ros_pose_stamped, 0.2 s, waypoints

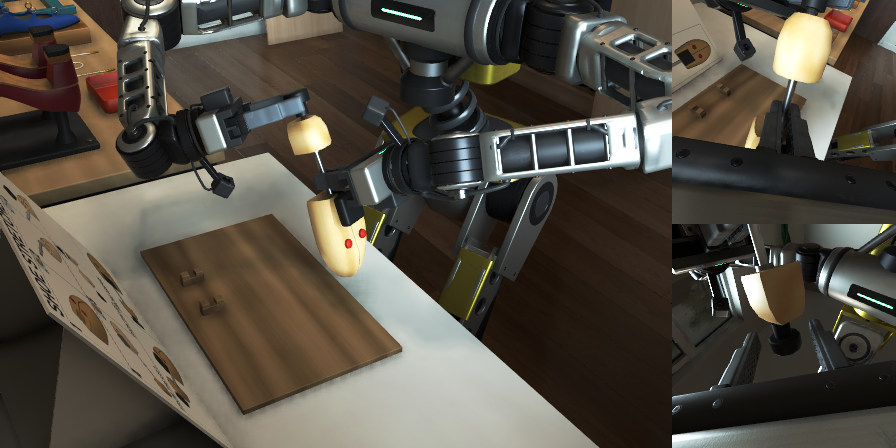R 366 25 1022, -69 66 29, -72 -65 -25, 56. L 360 73 924, 8 -91 -41, -100 -8 0, 7. Base. Camera 1029 693 1418, -63 -57 -53, -67 74 0
right_pose: {position: {x: 0.3664, y: 0.0250, z: 1.0225}, orientation: {x: -0.578, y: 0.148, z: 0.699, w: 0.394}}
right_gripper: {position: 0.0556}
left_pose: {position: {x: 0.3601, y: 0.0733, z: 0.9243}, orientation: {x: 0.616, y: -0.569, z: 0.402, w: 0.368}}
left_gripper: {position: 0.0068}
base: {forward: 0.0000, left: 0.0000, turn_left: 0.000}

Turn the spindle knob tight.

right_pose: {position: {x: 0.3660, y: 0.0239, z: 1.0255}, orientation: {x: -0.690, y: 0.215, z: 0.589, w: 0.362}}
left_pose: {position: {x: 0.3599, y: 0.0736, z: 0.9254}, orientation: {x: 0.615, y: -0.569, z: 0.402, w: 0.369}}
left_gripper: {position: 0.0005}
base: {forward: -0.0001, left: 0.0000, turn_left: 0.000}
